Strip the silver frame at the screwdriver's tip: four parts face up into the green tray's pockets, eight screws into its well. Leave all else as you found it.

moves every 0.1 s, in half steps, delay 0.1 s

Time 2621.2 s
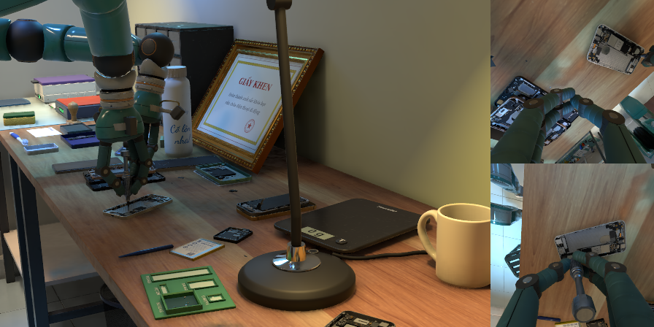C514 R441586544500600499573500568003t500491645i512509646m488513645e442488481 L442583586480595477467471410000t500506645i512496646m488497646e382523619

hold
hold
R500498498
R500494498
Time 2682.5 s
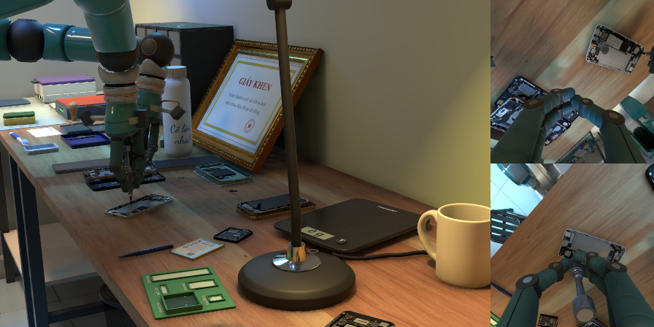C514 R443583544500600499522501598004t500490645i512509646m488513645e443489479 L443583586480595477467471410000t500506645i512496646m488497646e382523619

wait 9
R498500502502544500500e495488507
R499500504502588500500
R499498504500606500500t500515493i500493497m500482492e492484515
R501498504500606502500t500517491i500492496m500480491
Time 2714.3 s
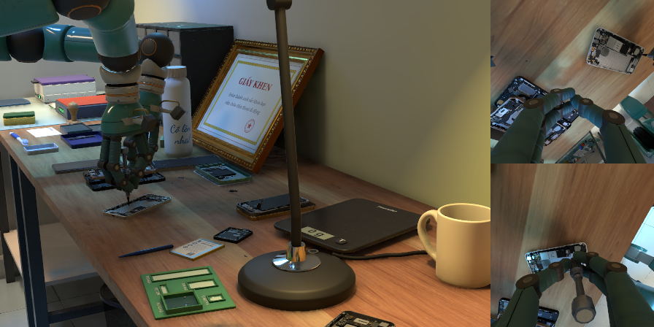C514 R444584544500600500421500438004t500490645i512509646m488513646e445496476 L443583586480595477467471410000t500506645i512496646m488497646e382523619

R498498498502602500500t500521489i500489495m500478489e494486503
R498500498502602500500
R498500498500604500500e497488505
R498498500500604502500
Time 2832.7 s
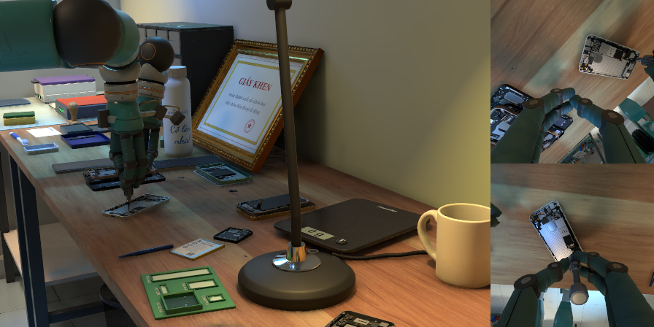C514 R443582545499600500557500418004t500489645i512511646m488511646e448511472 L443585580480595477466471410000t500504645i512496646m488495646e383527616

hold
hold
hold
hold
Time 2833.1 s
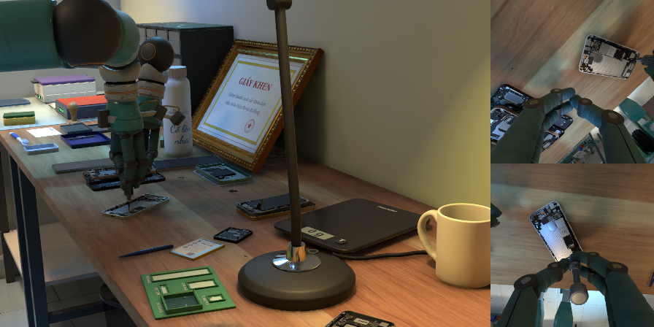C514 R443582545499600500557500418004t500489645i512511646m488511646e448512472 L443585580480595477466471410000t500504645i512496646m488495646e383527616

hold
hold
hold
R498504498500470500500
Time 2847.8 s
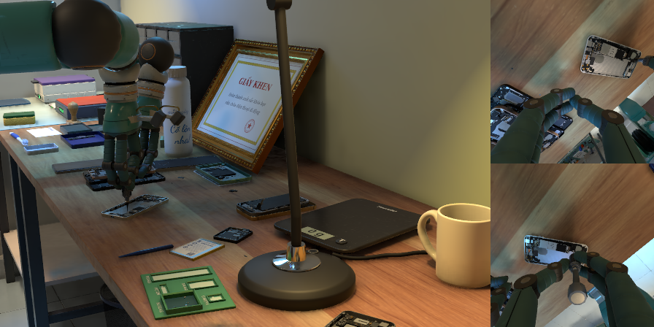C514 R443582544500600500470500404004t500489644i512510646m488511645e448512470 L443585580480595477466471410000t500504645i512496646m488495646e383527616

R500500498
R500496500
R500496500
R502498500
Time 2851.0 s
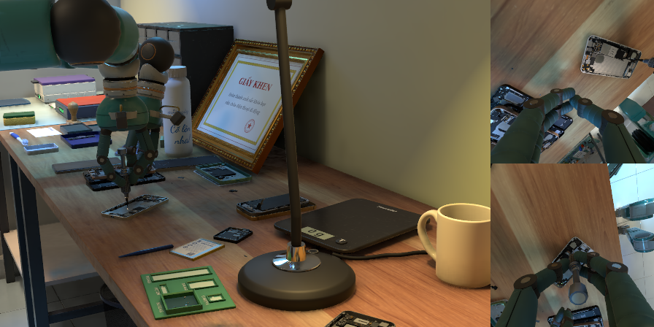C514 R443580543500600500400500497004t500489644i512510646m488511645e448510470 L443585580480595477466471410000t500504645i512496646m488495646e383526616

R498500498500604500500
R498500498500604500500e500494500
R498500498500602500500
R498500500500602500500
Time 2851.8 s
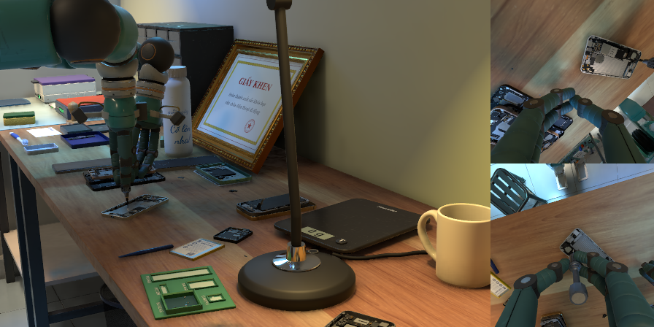C514 R442580543500600500483500599004t500489644i512510646m488511645e448510469 L443585580480595477466471410000t500504645i512496646m488495646e383527616

R498498502500562500500
hold
hold
hold
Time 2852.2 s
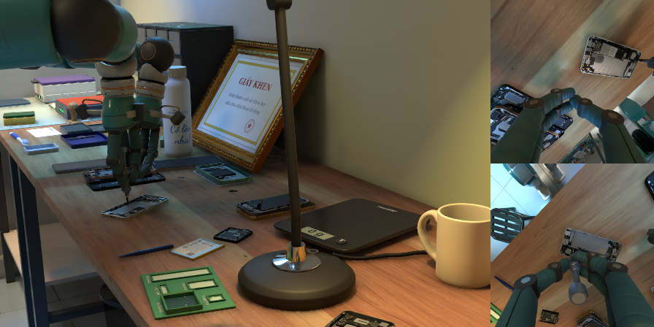C514 R442580543500600499519501598004t500489644i512510646m488511645e448510470 L443585580480595477466471410000t500504645i512496646m488495646e383527616

R500478498
R503456493500502500500
R509460480500514500500e496470478
R513480466500526500500
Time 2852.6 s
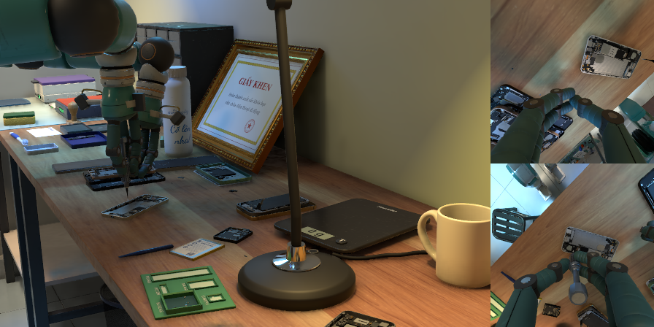C514 R443574541500600499523501597004t500489644i512510646m488511645e447506467 L443585581480595477466471410000t500504645i512496646m488495646e383527616

R515492457500534500500
R516500451500536500500
R516500451500536500500
R516500451500536500500
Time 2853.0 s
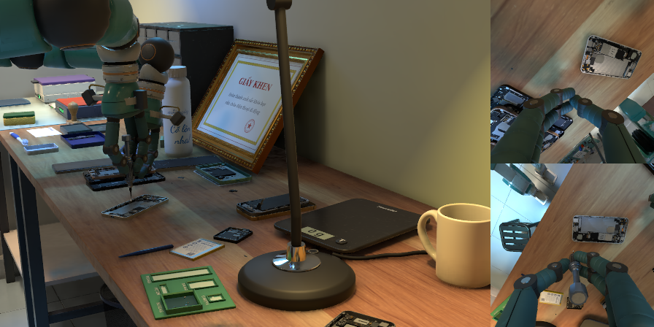C514 R446573531500600500547500588004t500489644i512510646m488511645e446505457 L443585580480595477466471410000t500504645i512496646m488495646e383527616

R518500450500536500500
R518500448500536500500
R516500449500536500500
R516498451500536500500
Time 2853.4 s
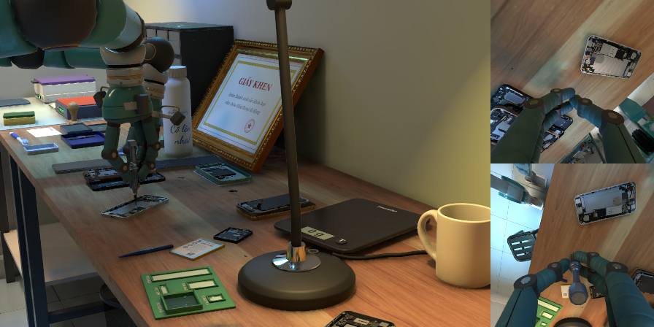C514 R450573520500600500569500572004t500489644i512510646m488511645e444504447 L443585580480595477466471410000t500504645i512496646m488495646e383526616

R516500451500536500500
R518500450500536500500
R518500450500534500500
R518498450500534500500e479488461
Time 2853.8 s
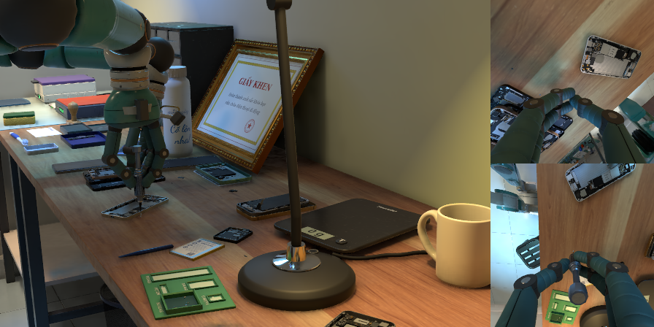C514 R454573510500600500586500552004t500489644i512510646m488511645e440503437 L443585580480595477466471410000t500504645i512496646m488495646e383526616

R516500451500536500500e480486463
R516500451500536500500
R518500450500536500500
R518500450500536500500
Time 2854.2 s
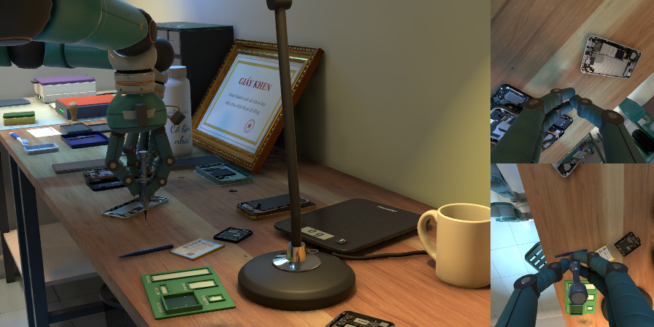C514 R458573499500600500596500527004t500489644i512510646m488511645e436501429 L443585580480595477466471410000t500504645i512496646m488495646e383526616

R518500450500536500500
R516500451500536500500
R516500451500536500500
R518498450500536500500
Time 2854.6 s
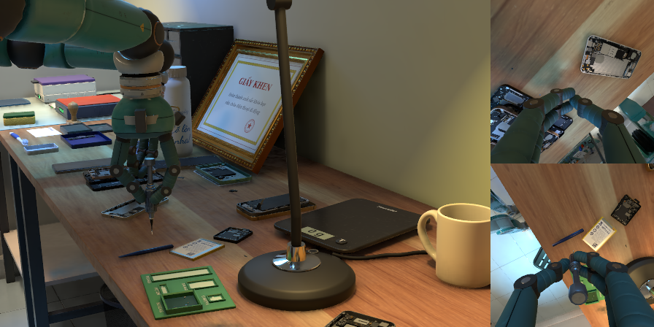C514 R461573490500600500600500503004t500489644i512510646m488511645e432500424 L443585580480595477466471410000t500504645i512496646m488495646e383526616

R518498450500536500500
R516500451500536500500
R516500449500534500500
R518500448500534500500
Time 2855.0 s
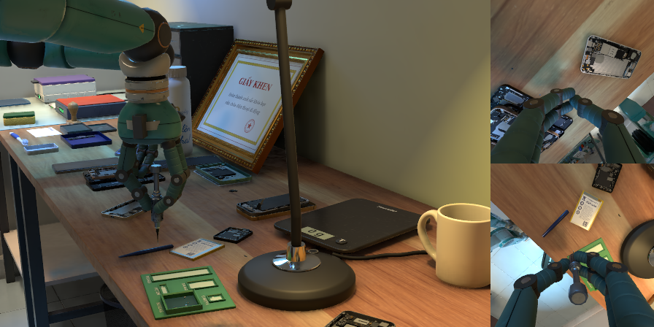C514 R465573479500600500597500477004t500489644i512510646m488511645e427499418 L443585580480595477466471410000t500504645i512496646m488495646e383526616

R518500450500536500500
R516500451500536500500
R516500451500536500500
R516500451500536500500
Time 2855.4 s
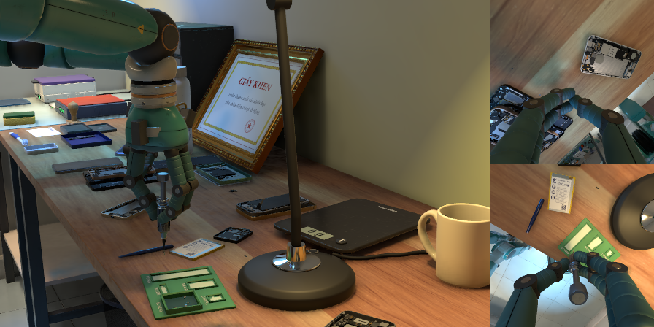C514 R469573467500600500586500449004t500489644i512510646m488511645e421497412 L443585580480595477466471410000t500504645i512496646m488495646e383526616

R516500451498536500500
R518498450498536500500
R517500453500536500500
R515506455500532500500
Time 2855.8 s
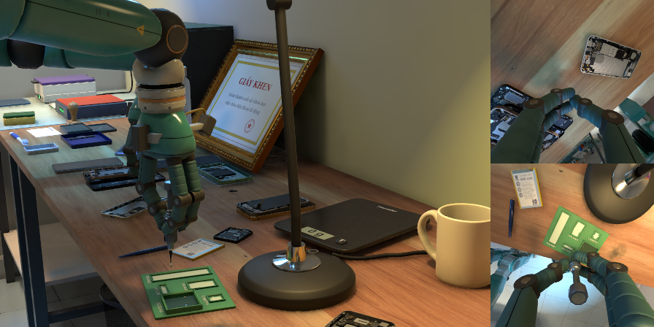C514 R472573457500600500569500428004t500489644i512510646m488511645e418497409 L443585580480595477466471410000t500504645i512496646m488495646e383526616

R511520468500522500500
R506530485
R501522496
R500508500
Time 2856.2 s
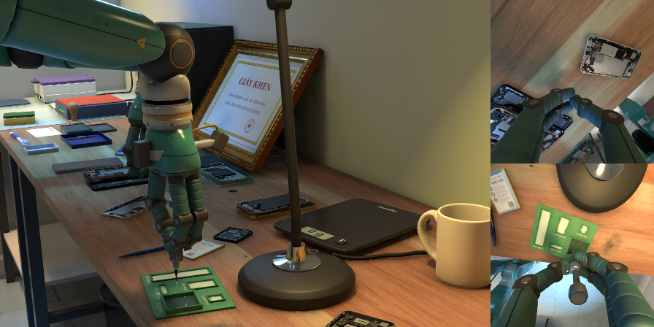C514 R474577452499600500562500421004t500489644i512510646m488511645e418497409 L443585580480595477466471410000t500504645i512496646m488495646e383526616

hold
hold
R500504498
R500510498
R500514498
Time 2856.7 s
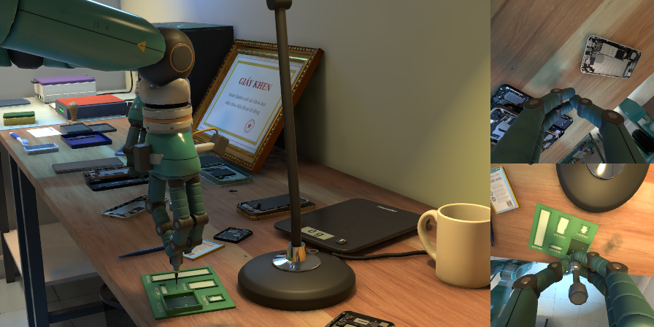C514 R474578452500600500562500422004t500489644i512510646m488511645e418497409 L443585580480595477466471410000t500504645i512496646m488495646e383526616

R500516500
R500514500
R502510500
R502506498
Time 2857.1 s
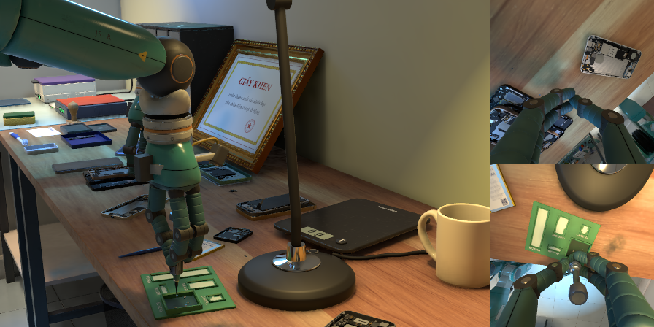C514 R474581452500600500562500422004t500489644i512510646m488511645e418498409 L443585580480595477466471410000t500504645i512496646m488495646e383526616

hold
R498502500
R498504500
R500504500
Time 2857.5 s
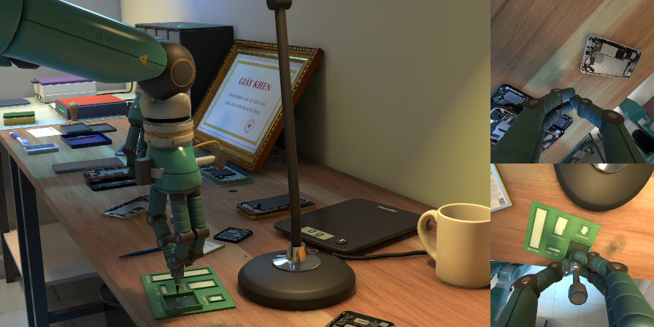C514 R474582452500600500562500422004t500489644i512510646m488511645e418498409 L443585580480595477466471410000t500504645i512496646m488495646e383526616

hold
hold
hold
hold
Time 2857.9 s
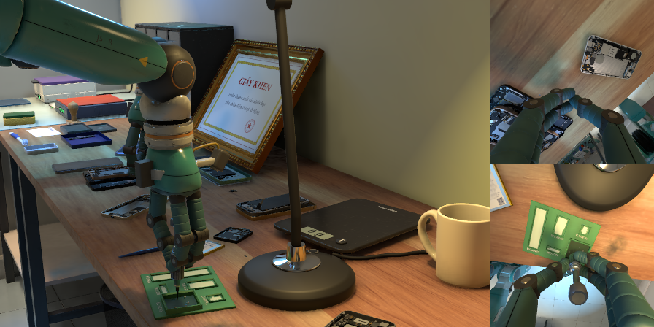C514 R474582452500600500562500422004t500489644i512510646m488511645e419498409 L443585580480595477466471410000t500504645i512496646m488495646e383526616

R500500500
hold
R500502500
hold
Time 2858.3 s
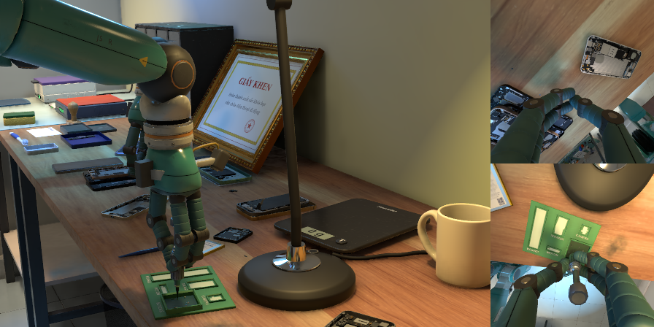C514 R474582452500600500562500422004t500489644i512510646m488511645e419498409 L443585580480595477466471410000t500504645i512496646m488495646e383526616

R500500500
hold
hold
R500500500
R500502500
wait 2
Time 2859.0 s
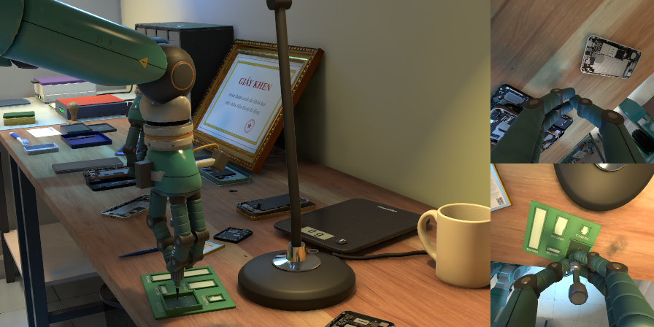C514 R474583452500600500562500422004t500489644i512510646m488511645e419498409 L443585580480595477466471410000t500504645i512496646m488495646e383526616

hold
hold
R500502500
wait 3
R502500502
hold
R503500504
R505500503
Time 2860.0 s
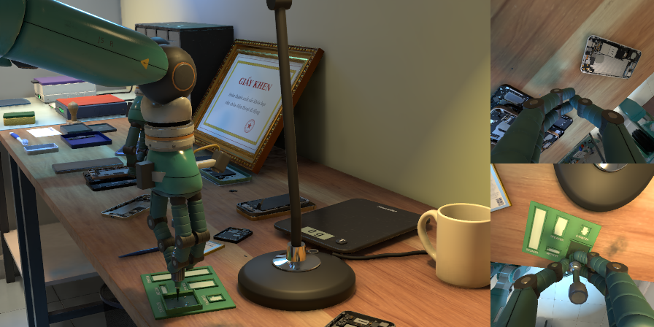C514 R474583452500600500562500422004t500489644i512510646m488511645e419499410 L443585580480595477466471410000t500504645i512496646m488495646e383526616

hold
R502498502
R502496502
R500494502
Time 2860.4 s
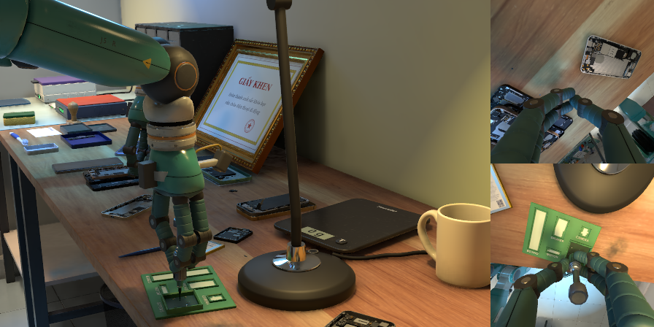C514 R475583453500600500562500422004t500489644i512510646m488511645e419499410 L443585580480595477466471410000t500504645i512496646m488495646e383526616

R500490500
R495486497
R491480493
R486478488
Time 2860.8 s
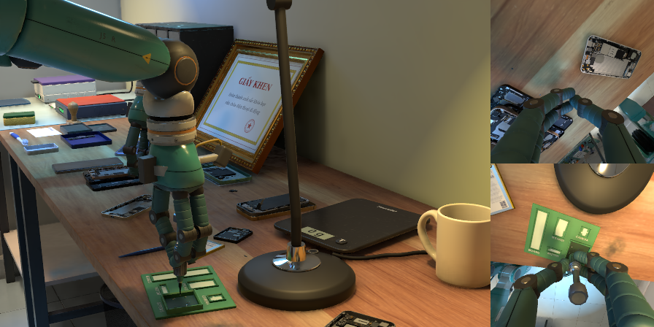C514 R475581453500600500562500422004t500489644i512510646m488511645e419498409 L443585580480595477466471410000t500504645i512496646m488495646e383526616

R481478485
R477486482
R477494482
R484500488
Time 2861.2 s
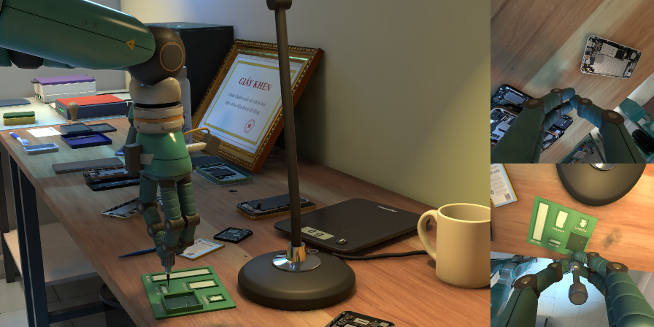C514 R471577450500600500562500422004t500489644i512510646m488511645e414496406 L443585580480595477466471410000t500504645i512496646m488495646e383526616

hold
hold
hold
L501498492502486498500
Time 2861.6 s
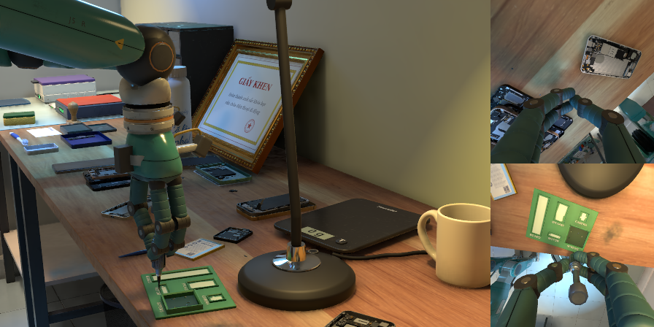C514 R469577448500600500562500422004t500489644i512510646m488511645e412495405 L443585580480595477466471410000t500504645i512496646m488495646e383526616

L499498482506472497500
L500498478508466497500
L501496480508466497500
L501496480506466497500
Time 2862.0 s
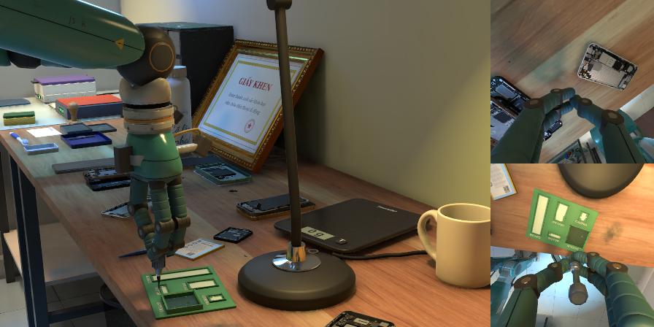C514 R469577448500600500562500422004t500489644i512510646m488511645e412495405 L443584576488597478487476404000t500504645i512496646m488495646e382526619

L500496478506466497500
L498498478508466497500
L500498478508466497500
L501498480508464499500
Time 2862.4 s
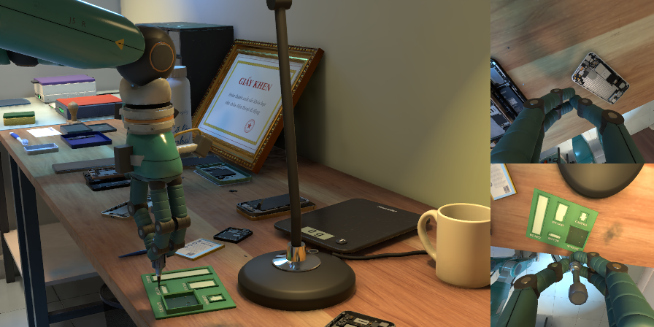C514 R469577448500600500562500422004t500489644i512510646m488511645e412495405 L444584572495598480511481402000t500504645i512496646m488495646e381525620

L501496480508464499500
L500496478508466499500
L500498478506466501500
L500498478506466501500
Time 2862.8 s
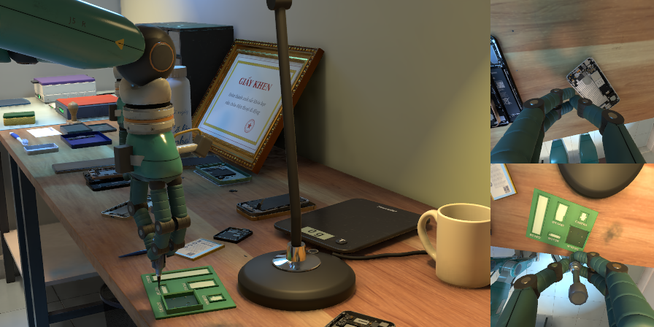C514 R469577448500600500562500422004t500489644i512510646m488511645e412495405 L444583568500599485533486407000t500504645i512496646m488495646e382524619

L500498478508466501500
L500498478508466501500
L500498478507466503500
L500496478507466503500
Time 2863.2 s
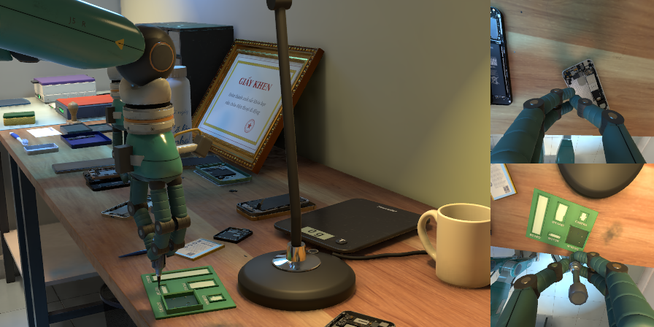C514 R469577448500600500562500422004t500489644i512510646m488511645e412495405 L444583563502600491558492419000t500504645i512496646m488495646e385523615

L500496478509466503500
L501498480509466503500
L500498478507466503500
L502496477505466505500
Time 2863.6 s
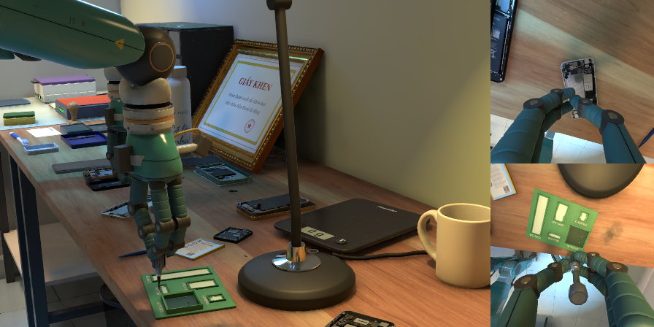C514 R469577448500600500562500422004t500489644i512510646m488511645e412495405 L444582558502600497577497436000t500504645i512496646m488495646e387521610

L503498479505468505500
L500500488505480503500
hold
hold
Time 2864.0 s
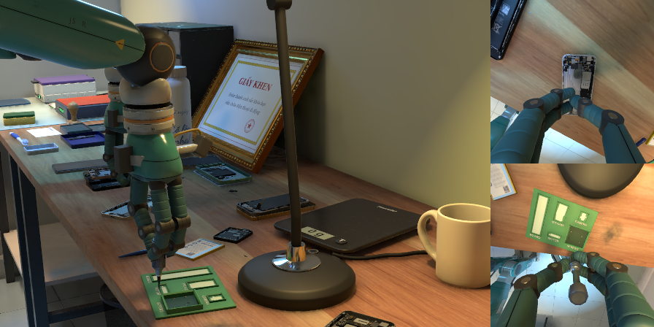C514 R469577448500600500562500422004t500489644i512510646m488511645e412495405 L444582555500600500586501449000t500504645i512496646m488495646e389521606

hold
L500520500
L502540500
L502542500
L500532502500498498500
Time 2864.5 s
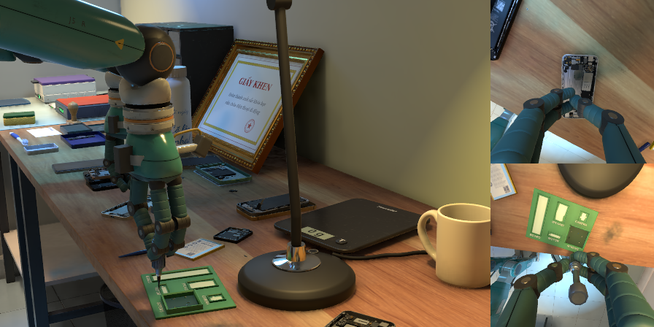C514 R469577448500600500562500422004t500489644i512510646m488511645e412495405 L444587555499600500586501449000t500504645i512496646m488495646e389524605

L500526502
L500524500500500500500
L500514500
hold
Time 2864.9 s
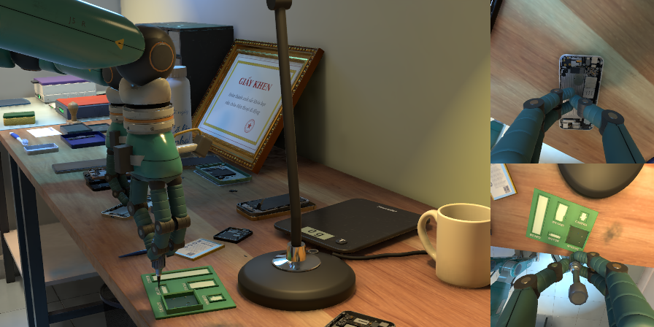C514 R469577448500600500562500422004t500489644i512510646m488511645e412495405 L445593556500600500586500449000t500504645i512496646m488495646e389527605

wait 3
L500502500
hold
hold
Lt500494497i500505498m500504498
Lt500489495i500509496m500507497
Lt500489494m500508496
Li500509496
Lt500491495i500508496
Lt500491495i500509496
L502500500500502500500
L507502503498512500500
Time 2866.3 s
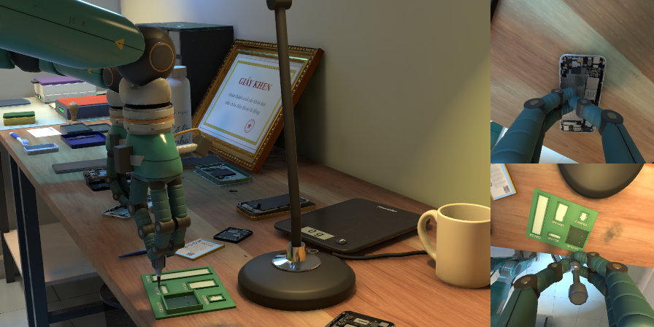C514 R469577448500600500562500422004t500489644i512510646m488511645e412495405 L444593556500600500586500449000t500503644i512497646m488496645e389527605

L513502506498524500500
L516502510500528500500t500496498i500504498m500502499
L518502509500530500500t500499500i500501500m500499500
L517502507500530500500t500501500i500501500
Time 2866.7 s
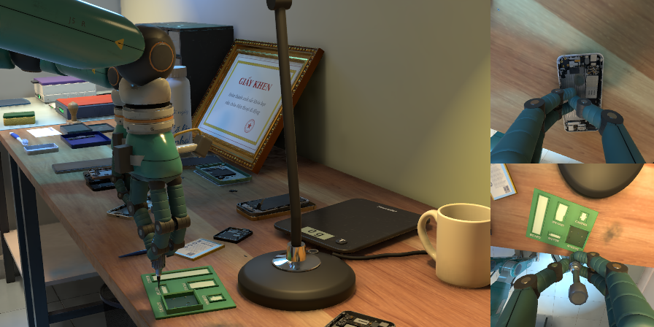C514 R469577448500600500562500422004t500489644i512510646m488511645e412495405 L447593557500600500578500437000t500503644i512498646m488496645e389527604

L517502507500530498500t500498499i500502499m500501500
L518502509500530498500t500492496i500507497m500506498
L518502509500530500500t500489495i500509496m500508497
L515502508500530500500t500489495
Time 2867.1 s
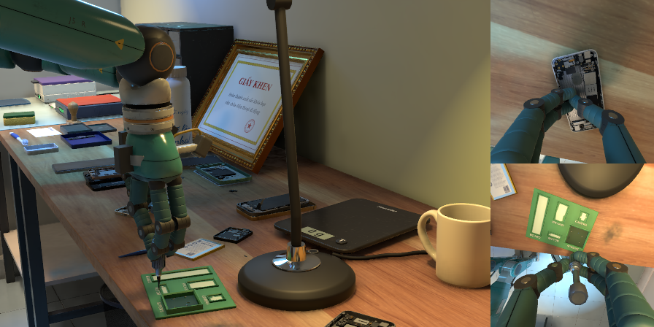C514 R469577448500600500562500422004t500489644i512510646m488511645e412495405 L451593559500600500560500420000t500503644i512497646m488496645e390526601

L515502508500530500500t500490495
L518502509500530500500t500491495i500508496m500505497
L518502509500530500500t500492496i500507497
L517502507500530500500t500491496
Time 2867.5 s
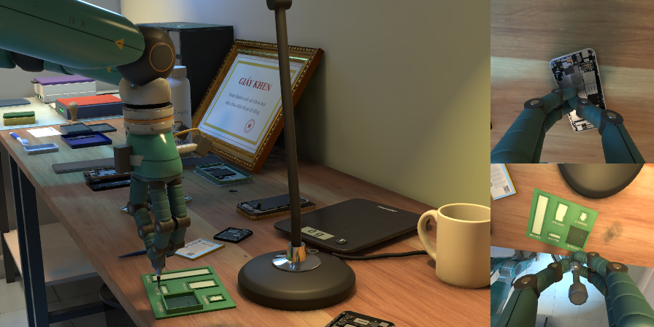C514 R469577448500600500562500422004t500489644i512510646m488511645e412495405 L454593560500600500541500409000t500503644i512498646m488497645e391526599

L515502508500526500500t500490495i500508496m500506497
L509502505500516500500t500493496i500506497m500504498
Lt500500499i500501500m500499501
Lt500498499i500502499m500501500
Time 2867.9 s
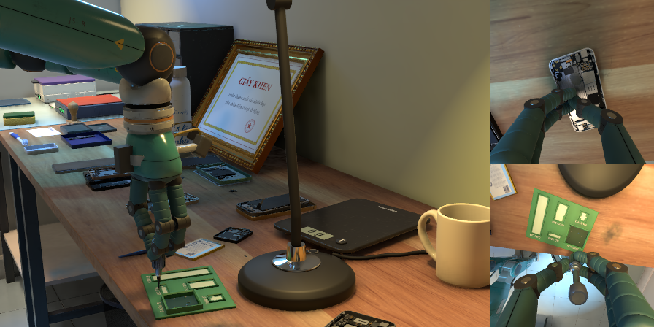C514 R469577448500600500562500422004t500489644i512510646m488511645e412495405 L457593562499600500526500403000t500503644i512497646m488497645e392526597

L500502500t500493497i500506498m500504499
L500496500t500489495i500509496m500507497
L500478500
L502456500t500491495i500507496m500506497
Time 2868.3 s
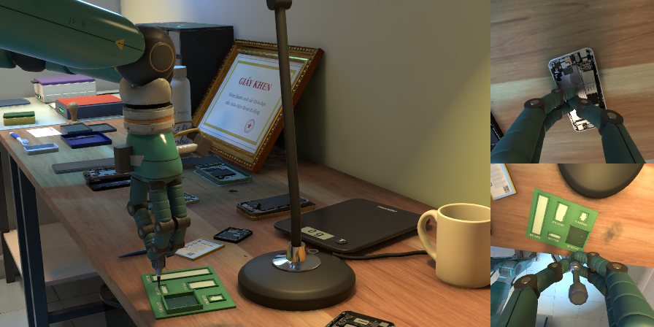C514 R469577448500600500562500422004t500489644i512510646m488511645e412495405 L457591562499600500526500403000t500502644i512498646m488497645e392525597

L500442500t500493496i500507497m500505498
L500444502t500494497i500505497m500504498
L500466502t500501500i500501500m500499500
L500488500i500500499m500498500
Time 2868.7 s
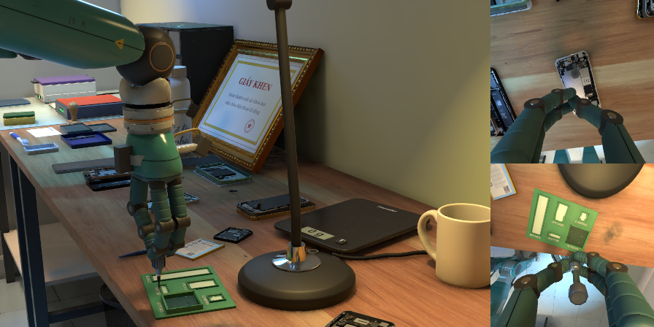C514 R469577448500600500562500422004t500489644i512510646m488511645e412495405 L457581562500600500526500403000t500503644i512497646m488496645e392520598

Li500501500m500499500
Li500501499
L498502502498502500500i500501500
L494502513494512499500
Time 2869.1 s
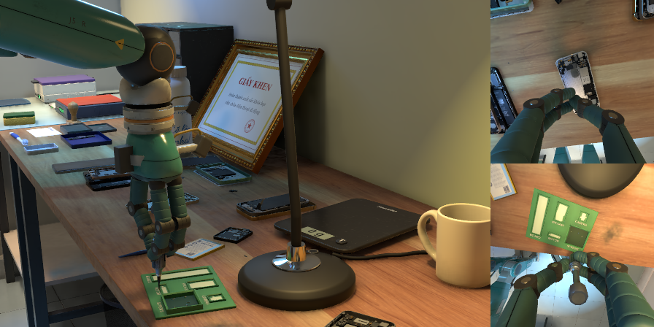C514 R469577448500600500562500422004t500489644i512510646m488511645e412495405 L457580562500600500526500403000t500504644i512497646m488495645e392519598

L492504526490522500500
R500500500 L491504532486528502500
L489504532487530504500
L489504532487528504500m500501500
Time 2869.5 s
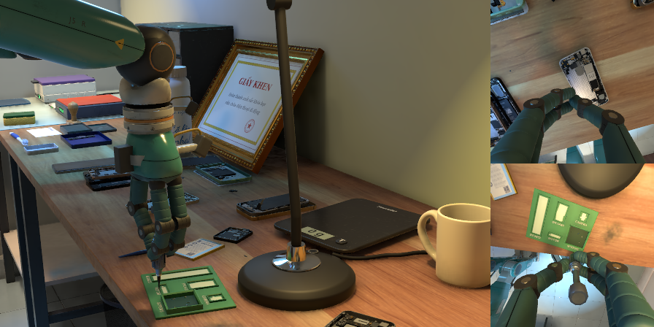C514 R469577448500600500562500422004t500489644i512510646m488511645e412495405 L455581568497600491507491401000t500504644i512496646m488495645e389521606

L489504532487528504500
L489504532487528504500t500500499
L491504532487528506500i500500499
L491504532487528506500
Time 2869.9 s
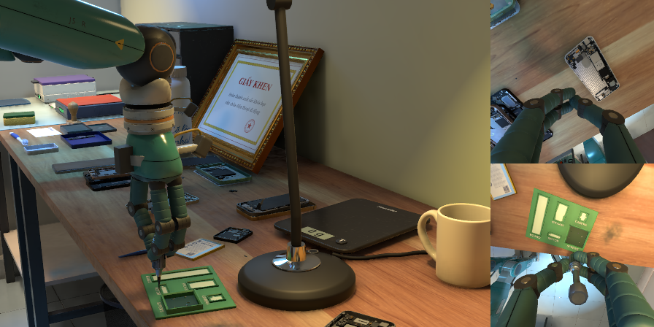C514 R469577448500600500562500422004t500489644i512510646m488511645e412495405 L452582574491598482487481403000t500504644i512497646m488496646e387523610

L489504532489528506500
L489504532489528508500
L492504528491526508500
L494502515495516505500
